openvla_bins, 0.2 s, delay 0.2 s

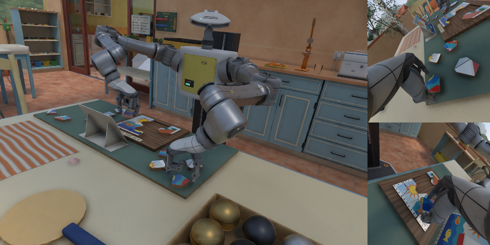R -243 -46 1023, -11 92 38, 97 18 -16, 30, tips 13 17 134, 17 79 135, 7 48 73, -11 44 64. L -9 152 690, -10 92 39, 92 23 -31, 41, tips 12 -12 134, 16 -90 136, 7 -47 80, -11 -43 71. Base. Camera 444, 8 -92 -37

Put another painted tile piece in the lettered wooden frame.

152 144 105 130 84 112 36 128 128 128 128 128 128 128 128 128 128 128 128 128 128 128 128 128 128 100 128 128 128 128 128 128 128 128 128 128 128 128 128 128 128
